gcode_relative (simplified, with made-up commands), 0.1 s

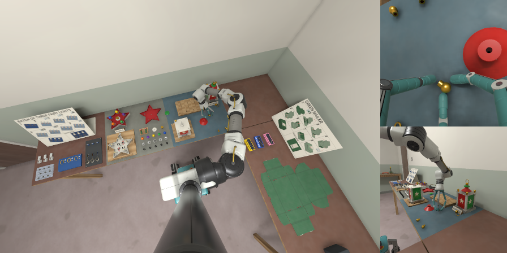R 518 -357 15, -29 -36 -89, 57 68 -46, 28, tips 0 -21 200, 17 9 199, -18 9 199. Base. Camera 38 -23 1143, 35 -10 -93, -28 -96 0

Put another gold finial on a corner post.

G91 G1 X0.0 Y0.0 Z0.0 A0.0 B0.0 C0.0 S23.2
M100 (thumb) 0.0 5.9 0.0
M100 (index) -4.2 -3.1 -0.1
M100 (middle) 3.4 -2.3 0.5
